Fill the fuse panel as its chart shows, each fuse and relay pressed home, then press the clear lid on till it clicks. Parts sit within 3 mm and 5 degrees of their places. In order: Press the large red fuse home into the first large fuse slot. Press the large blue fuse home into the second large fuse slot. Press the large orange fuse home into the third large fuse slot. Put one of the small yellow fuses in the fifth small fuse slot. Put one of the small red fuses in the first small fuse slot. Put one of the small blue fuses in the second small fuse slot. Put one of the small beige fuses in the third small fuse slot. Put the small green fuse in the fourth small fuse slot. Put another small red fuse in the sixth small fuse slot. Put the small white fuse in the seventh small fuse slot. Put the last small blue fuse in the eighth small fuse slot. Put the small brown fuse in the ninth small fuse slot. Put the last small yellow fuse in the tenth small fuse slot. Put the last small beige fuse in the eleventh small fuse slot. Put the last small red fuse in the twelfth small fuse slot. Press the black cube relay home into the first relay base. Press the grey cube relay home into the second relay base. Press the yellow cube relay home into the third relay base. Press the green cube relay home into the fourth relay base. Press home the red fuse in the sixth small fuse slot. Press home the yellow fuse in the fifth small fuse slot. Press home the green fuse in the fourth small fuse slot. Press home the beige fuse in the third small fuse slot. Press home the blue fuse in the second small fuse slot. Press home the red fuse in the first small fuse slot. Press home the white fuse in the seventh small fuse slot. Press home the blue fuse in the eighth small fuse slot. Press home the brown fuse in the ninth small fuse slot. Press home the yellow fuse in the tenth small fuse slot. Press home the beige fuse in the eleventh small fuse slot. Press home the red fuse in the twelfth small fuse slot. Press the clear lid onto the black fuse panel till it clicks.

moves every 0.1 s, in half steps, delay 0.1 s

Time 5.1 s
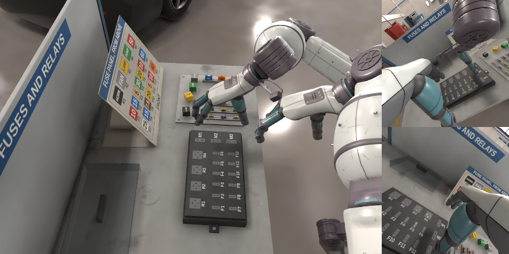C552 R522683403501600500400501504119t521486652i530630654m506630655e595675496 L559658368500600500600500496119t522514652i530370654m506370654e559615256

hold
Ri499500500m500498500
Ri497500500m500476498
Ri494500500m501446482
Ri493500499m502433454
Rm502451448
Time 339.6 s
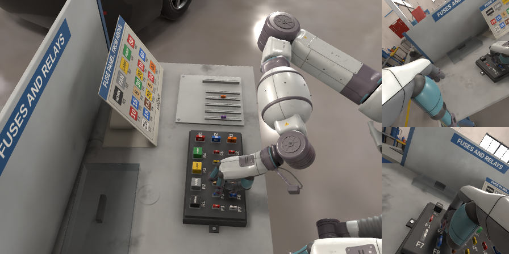C552 R520710358468595494405469509000t530555600i526561654m508554593e571657473 L556658286500600500600500496119t522514652i530370654m506370654e609651183

hold
Ri501497499
Ri500501500
Ri500501500
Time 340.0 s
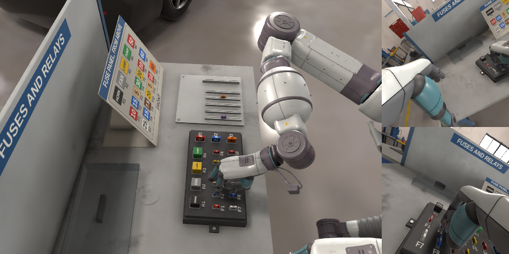C552 R520710358468595494405469509000t530555600i526560653m508554593e571657473 L556658286500600500600500496119t522514652i530370654m506370654e609651183

Ri499500500
Ri499503501
Ri500502501
R498508500i500499500
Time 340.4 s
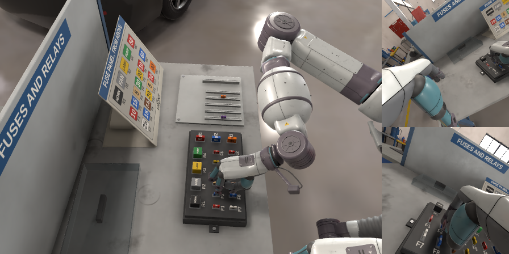C552 R520711358468595494405469509000t530555600i526561654m508554593e571657473 L556658286500600500600500496119t522514652i530370654m506370654e609651183

R496510501i500499500
R496512501i501496498
R496514501i501496498e500498500
R498520500i501495498
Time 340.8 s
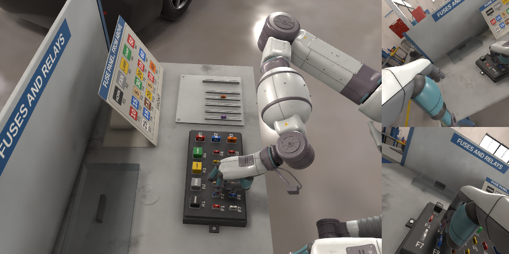C552 R519711358468594494406468509000t530555600i526561654m508554593e571657473 L556658286500600500600500496119t522514652i530370654m506370654e609651183

R498524498i499500500
R500530500i500501500
R500528500i500499499
R498530500i500499499
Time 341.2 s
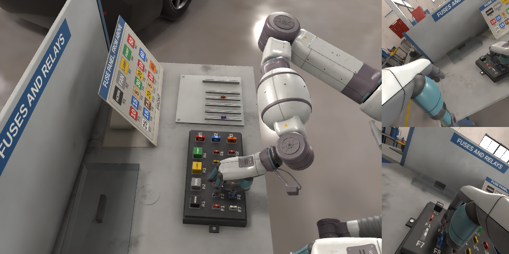C552 R520712358467594494406468509000t530555600i525562654m508554593e571658473 L557658286500600500600500496119t522514652i530370654m506370654e610650183

Ri501492497
R496530499i502490497
Ri502489496
Ri502489496
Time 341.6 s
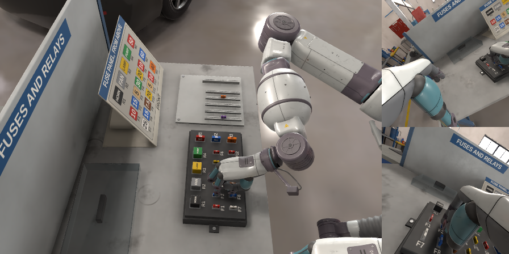C552 R519712358466594494406467509000t530555600i526560654m508554593e571658473 L557658286500600500600500496119t522514652i530370654m506370654e610650183

Ri502489495
R500516498i502491496
R500498498i502490496
R500484492e497482495
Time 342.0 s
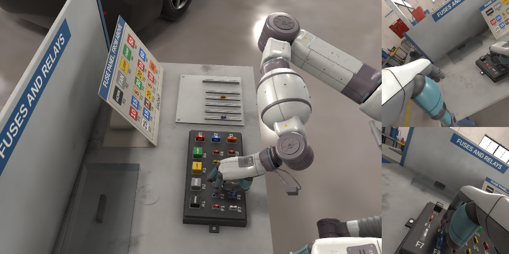C552 R519712358468594494406468509000t530555600i527555651m508554593e571658473 L556658286500600500600500496119t522514652i530370654m506370654e610650183

R499474486i501491496
R500476471i499503502
R499488455i499507503
R497504456i499507503
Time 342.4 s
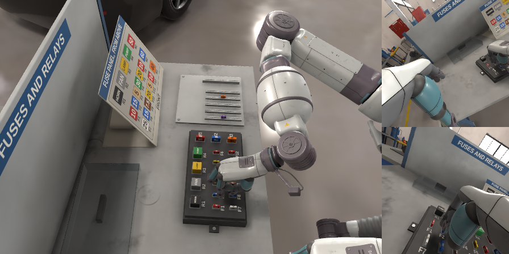C552 R519708354468595494405469509000t530554600i527555652m508554593e570655471 L556657286500600500600500496119t522514652i530370654m506370654e609651183

R497514466i500502501e475496466
R499522484
R501528496
R502532502
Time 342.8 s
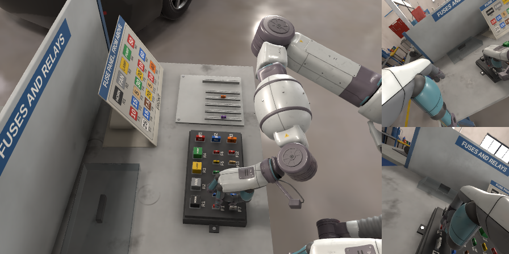C552 R519711348468595494405469509000t530554600i526560654m508554593e564655464 L556658286500600500600500496119t522514652i530370654m506370654e609651183

R500534502i500499500
R498534500
Ri500498499
Ri500497499
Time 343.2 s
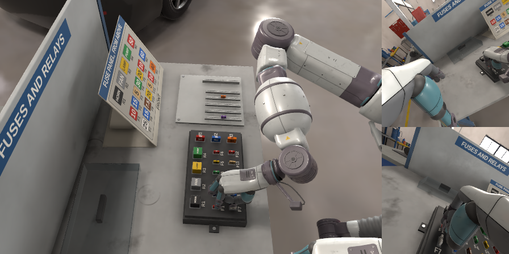C552 R519712348467594493406467509000t530555600i526562655m508554593e564657464 L557657286500600500600500496119t522514652i530370654m506370654e610651183

hold
Ri500496499
R496522503i500495498
R496504503e502490500
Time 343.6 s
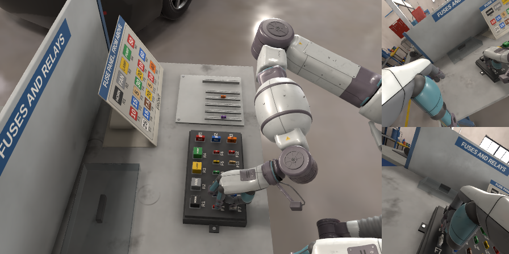C552 R519712348467594493406467509000t530554600i525561654m508554593e564657464 L557658286500600500600500496119t522514652i530370654m506370654e609651183

R498486502
R510476500i500498499
R528472498
R548482497i500501501
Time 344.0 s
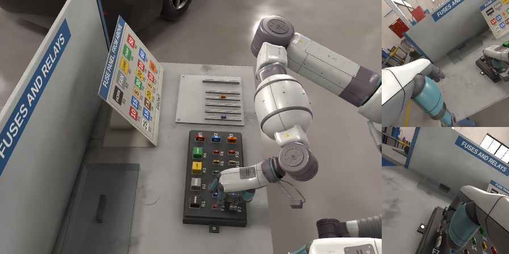C552 R521709348468595494405469509000t530554600i526559653m508554593e564654464 L556658286500600500600500496119t522514652i530370654m506370654e609651183

R556496497i500502501e497492495
R548506497i500501500e496490489
R532514498e494496491
R516526499
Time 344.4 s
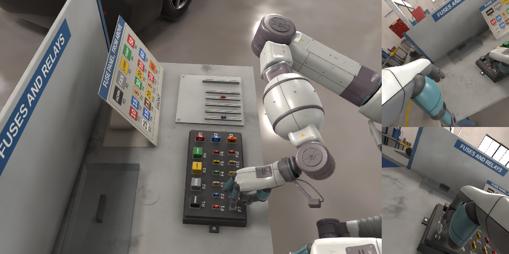C552 R531709347468595494405469509000t530555600i526559653m508554593e564653462 L556658286500600500600500496119t522514652i530370654m506370654e609651183

R504532501i500499500
R500536502i500500501
R500532500i500502501
Ri499500500
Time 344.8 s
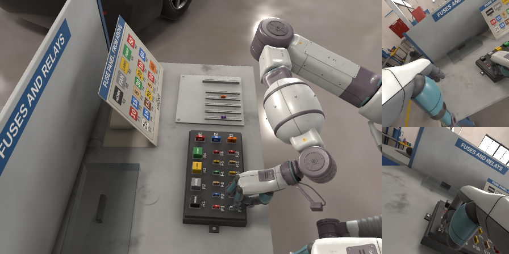C552 R532712347467594493406468509000t530554600i526561654m508554593e563656462 L557657286500600500600500496119t522514652i530370654m506370654e609651183

Ri500499500
hold
Ri500498499
hold
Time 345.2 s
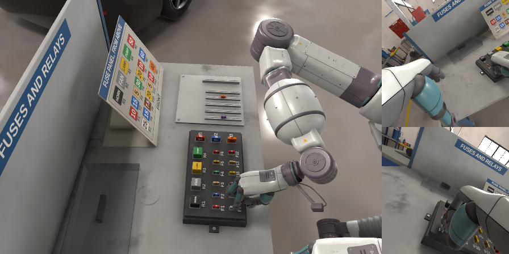C552 R532712347467594493406467509000t530555600i526561654m508554593e563656462 L557658286500600500600500496119t522514652i530370654m506370654e609651183

R494516501i500497499
R495498503e505488503
R495484507
R499474515
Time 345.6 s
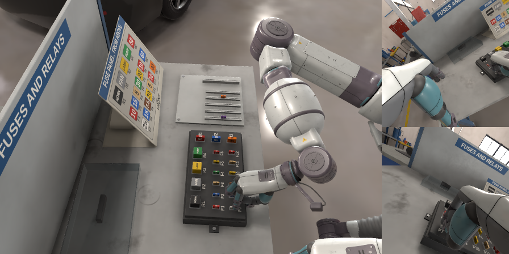C552 R531711347468595494405469509000t530555600i526559654m508554593e563655462 L556658286500600500600500496119t522514652i530370654m506370654e610651183

R504478530i500499500
R503488544i500501500
R503502544e534506548
R500510533e526508538
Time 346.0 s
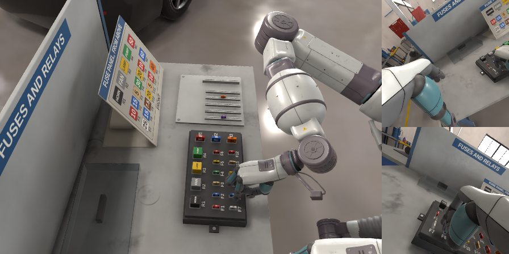C552 R532708354468595494405469509000t530554600i526560654m508554593e568654468 L556658286500600500600500496119t522514652i530370654m506370654e610650183

R501520516e512510518
R499530506e502518508
R500532500e495516497
R500534500i500501500
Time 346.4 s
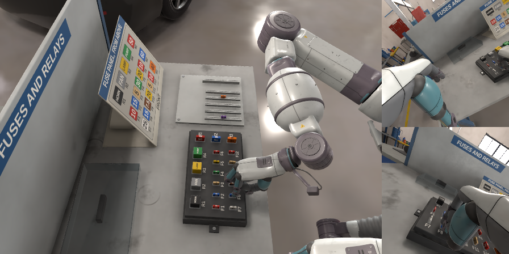C552 R532712357468595494406469509000t530554600i526560654m508554593e571656473 L556658286500600500600500496119t522514652i530370654m506370654e610651183

R500532500
Ri500501501
hold
Ri500499500
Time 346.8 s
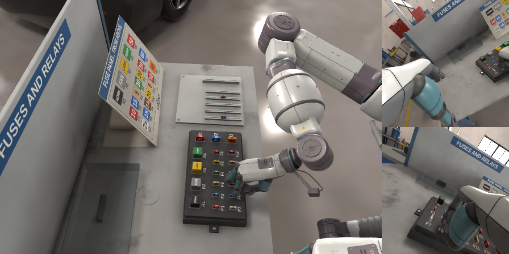C552 R532712357467594494406467509000t530554600i526562654m508554593e571657472 L557658286500600500600500496119t522514652i530370654m506370654e610650183

hold
Ri500497499
R496522501i500496499
R496506501i501495499
R495488503
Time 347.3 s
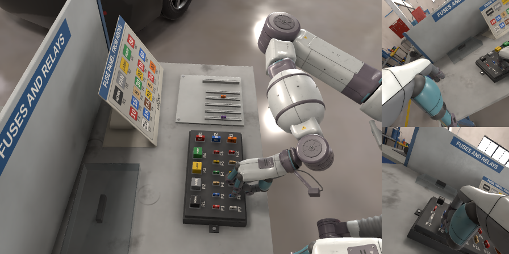C552 R532712357467594494406467509000t530555600i525562655m508554593e571657472 L557658286500600500600500496119t522514652i530370654m506370654e610650183

R496476509i501495498
R500472520i500499500e523482524 Le502500500
R503482536e536490540
R500494541500500498500i500501501e539500541
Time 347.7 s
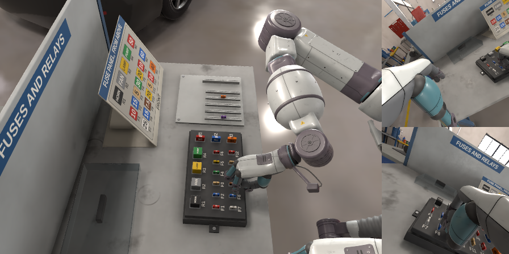C552 R532708360468595494405469509000t530555600i526558653m508554593e575654477 L556658286500600500600500496119t522514652i530370654m506370654e610650183

R496498529e526502527 Le496504501
Ri499500500
Ri499500500
hold
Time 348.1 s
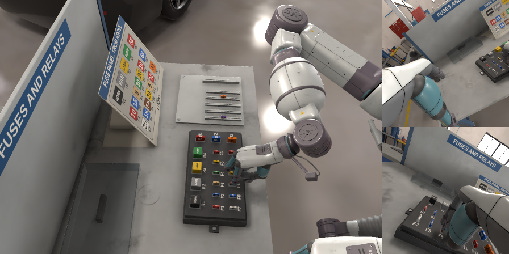C552 R532708365469595494405470509000t530554600i526560654m508554593e578655481 L556658286500600500600500496119t522514652i530370654m506370654e610651183

hold
Ri500499500
hold
hold
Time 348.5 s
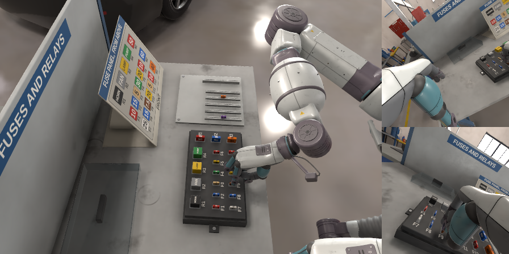C552 R532708364469595494405470509000t530554600i526560654m508554593e578655480 L556658286500600500600500496119t522514652i530370654m506370654e609651183

R500502500500508500500
R502500502500516500500i500499500
R504500501500524500500
R502500502500530502500i500499500
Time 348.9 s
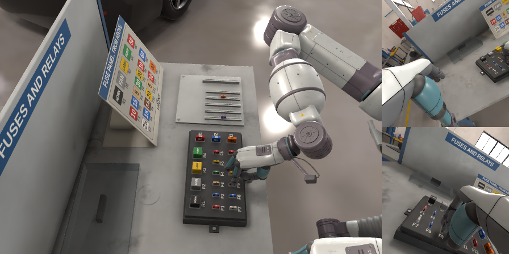C552 R532708365469595495406470514000t530555600i526560654m508554593e576655478 L556658286500600500600500496119t522514652i530370654m506370654e609651183

R502502502500534502500e456484442
R502502502502532500500e462466444
R500504502502526500500e472464453
R500510502502518500500e482468461
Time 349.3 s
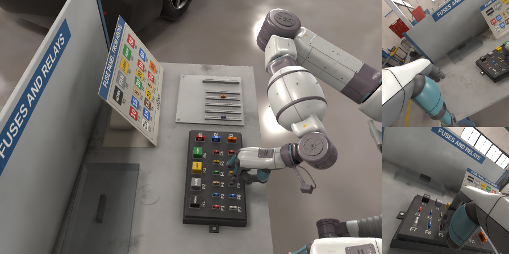C552 R533708366468595501411470533000t530554600i526559653m508554593e569652469 L556658286500600500600500496119t522514652i530370654m506370654e610650183

R500522502502510500500e488474472
R500532500e494470479
R500532500500502500500e495484485
R502532500
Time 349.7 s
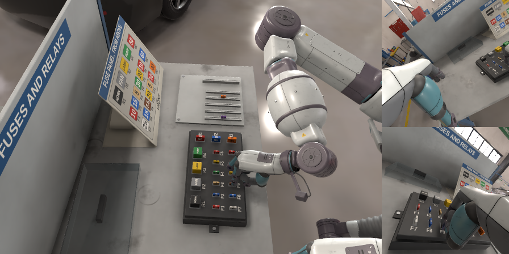C552 R533712366468595505414469541000t530555600i526559654m508554593e567646464 L556658286500600500600500496119t522514652i530370654m506370654e610651183

R500534500
hold
R495532503
hold
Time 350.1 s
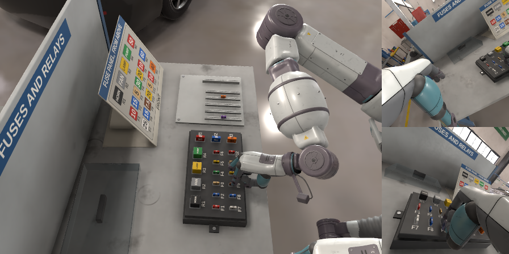C552 R533712365466594505415467541000t530555600i525562654m508554593e566645462 L557657286500600500600500496119t522514652i530370654m506370654e609651183

Ri501497499
R495522503i501496499
R495504503
R495490505
R496478511500504498500i500497499e512480508
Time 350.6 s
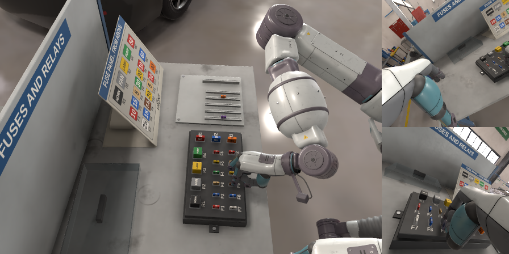C552 R533712366467594505415468541000t530554600i526560654m508554593e566645463 L556658286500600500600500496119t522514652i530370654m506370654e609651183

R500474522500508500500i500499500e515482513
R503482538500514500500i499500500e518490519
R502500542500516498500i500501500e516500519
R499510535500514498500e511496514
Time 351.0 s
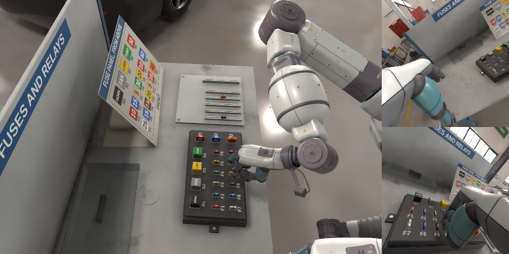C552 R533708370468595507416469545000t530554600i526559654m508554593e569642466 L556658286500600500600500496119t522514652i530370654m506370654e610651183

R498518519500508500500e506482499
R500526508e500484490
R502532502e494498489
R502530500
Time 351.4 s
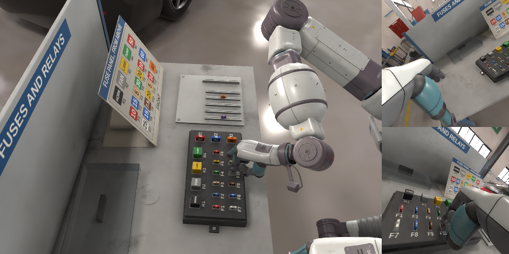C552 R533712375469595508420469551000t530554600i526560654m508554593e571640466 L556658286500600500600500496119t522514652i530370654m506370654e610651183

R500530500
R498530500
hold
hold
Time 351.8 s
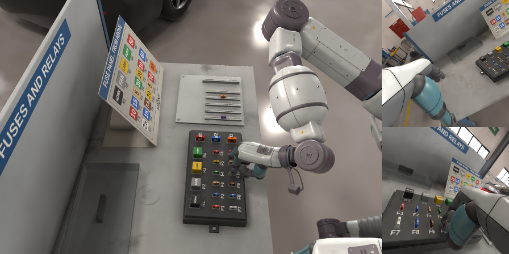C552 R533712375467594509420467551000t530554600i526561654m508554593e570640466 L557658286500600500600500496119t522514652i530370654m506370654e610651183

R498512500i500498499
R498494502
R498480509499502496500
R499472516500506498500e517482513
